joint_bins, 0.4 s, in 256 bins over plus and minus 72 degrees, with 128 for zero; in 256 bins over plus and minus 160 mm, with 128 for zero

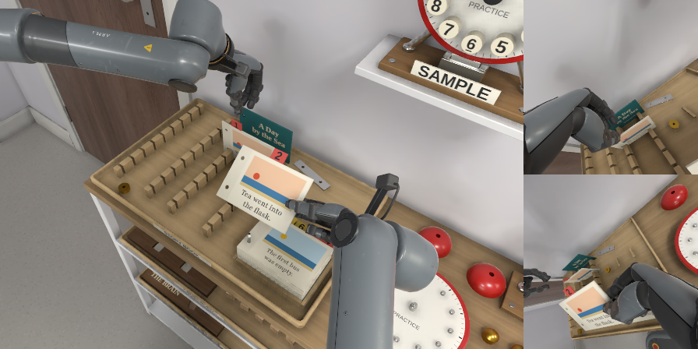R joints 30 50 -27 98 94 -61 81, 603 -117 179, -20 96 -20, 66 -2 -75, 0, tips 17 39 123, 24 53 125, 6 51 124, -13 42 56. L joints 76 47 -73 88 55 -70 69, 705 106 213, -6 -1 -100, -99 -12 6, 12, tips 17 -32 124, 25 -61 125, 6 -61 125, -13 -40 66. Torso joints 638. Base. Camera 252 -340 727, 50 43 -75, 67 -74 2

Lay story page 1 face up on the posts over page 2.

137 131 124 117 135 107 142 0 128 128 128 128 128 128 128 128 128 128 128 128 116 133 123 130 102 145 139 32 128 128 128 128 128 128 128 128 128 128 128 128 127 128 128 128
